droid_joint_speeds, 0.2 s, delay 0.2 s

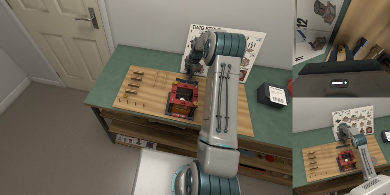R joints -2 55 0 72 0 52 64, 695 19 37, 0 0 -100, -88 -47 0, 24. Torso joints 528. Camera -4 164 710, 57 11 -81, 19 -98 0

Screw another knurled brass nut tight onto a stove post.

[0.19, -0.22, 0.30, 0.25, -0.28, 0.00, -1.17, 0.84, 0.000]
